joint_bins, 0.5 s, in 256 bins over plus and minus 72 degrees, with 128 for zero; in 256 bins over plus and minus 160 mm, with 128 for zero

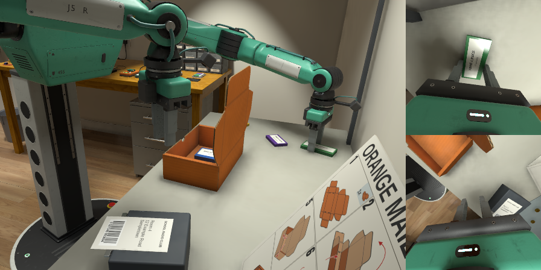R joints 102 34 -106 92 100 -81 -18, 627 -163 972, -2 0 -100, 96 -27 -2, 30. L joints 75 28 -80 42 80 -81 12, 787 353 815, 0 -1 -100, -3 -100 1, 49. Torso joints 614. Base. Camera 1009 -572 1213, -53 75 -39, 81 59 3

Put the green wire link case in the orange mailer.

128 128 128 128 128 128 128 70 133 142 127 158 130 120 146 107 129 128 128 128
